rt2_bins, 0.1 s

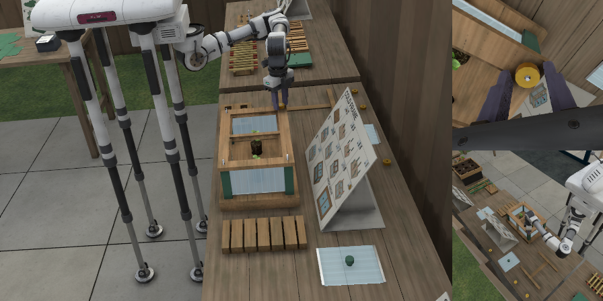R 569 -229 191, 2 -1 -100, 72 70 0, 37. Base. Camera 519 -1766 1058, -9 82 -56, 99 3 -11

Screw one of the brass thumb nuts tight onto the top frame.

0 128 128 128 128 128 172 170 128 128 128
